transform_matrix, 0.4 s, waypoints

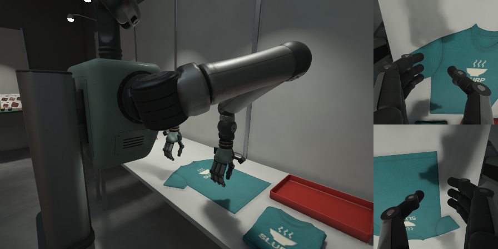R 451 -143 134, 0 0 -100, -100 -1 0, 44, tips 0 -31 145, 23 30 146, 0 30 146, -23 30 146. L 448 202 134, 2 -1 -100, 100 0 2, 44, tips 0 31 145, 23 -30 146, 0 -30 147, -23 -30 147. Base. Camera -147 -566 533, 65 73 -22, 75 -66 1
right matrix: 0.005 -1.000 0.003 0.451 -1.000 -0.005 0.001 -0.143 -0.001 -0.003 -1.000 0.134; gripper: 0.044; thumb: 0.000 -0.031 0.145; index: 0.023 0.030 0.146; middle: 0.000 0.030 0.146; ring: -0.023 0.030 0.146
left matrix: 0.005 1.000 0.017 0.448 1.000 -0.004 -0.011 0.202 -0.011 0.017 -1.000 0.134; gripper: 0.044; thumb: 0.000 0.031 0.145; index: 0.023 -0.030 0.146; middle: 0.000 -0.030 0.147; ring: -0.023 -0.030 0.147
base: 0.000 0.000 0.000

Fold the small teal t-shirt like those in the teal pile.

right matrix: 0.007 -1.000 -0.009 0.524 -1.000 -0.007 0.003 -0.183 -0.003 0.009 -1.000 0.073
left matrix: 0.000 1.000 0.000 0.522 1.000 0.000 -0.001 0.234 -0.001 0.000 -1.000 0.072; thumb: 0.000 0.032 0.145; middle: 0.000 -0.030 0.146
